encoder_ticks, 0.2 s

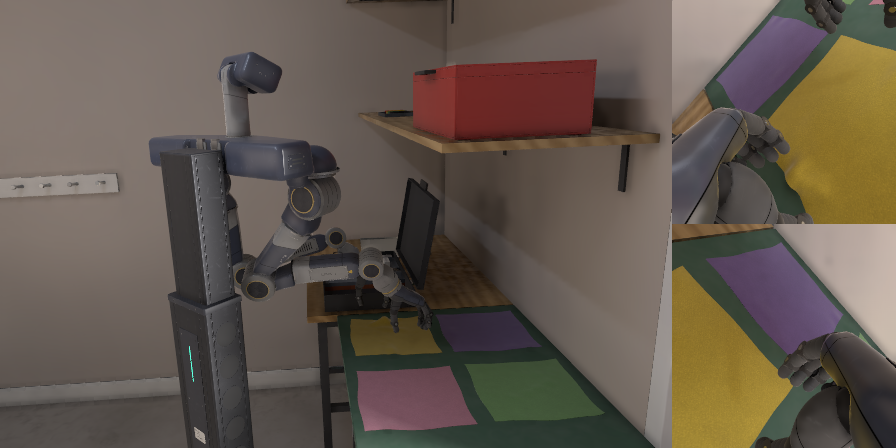R joints 79 -34 -34 124 -2 -59 -26, 326 -315 77, 1 -1 -100, 87 -48 2, 60, tips 15 9 124, 21 84 126, 4 84 125, -12 85 122, -28 86 109. L joints -32 18 -9 86 16 -68 -20, 403 -128 74, 0 -2 -100, -49 87 -2, 60, tips 15 -9 124, 21 -84 125, 4 -84 126, -12 -85 121, -28 -87 109. Torso joints 660. Base. Camera -797 -1079 721, 72 65 -25, 67 -74 -4
2947,1662,1666,3457,2025,1371,1747,60,15,9,124,21,84,126,4,84,125,-12,85,122,-28,86,109,1682,2253,1943,3025,2226,1277,1819,60,15,-9,124,21,-84,125,4,-84,126,-12,-85,121,-28,-87,109,660,0,0,2048

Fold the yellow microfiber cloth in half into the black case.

2910,1607,1700,3488,2029,1389,1720,60,15,9,124,21,84,126,4,84,125,-12,85,122,-28,86,109,1673,2305,1942,2969,2222,1277,1840,60,15,-9,124,21,-84,125,4,-84,126,-13,-84,121,-28,-87,109,660,0,0,2048
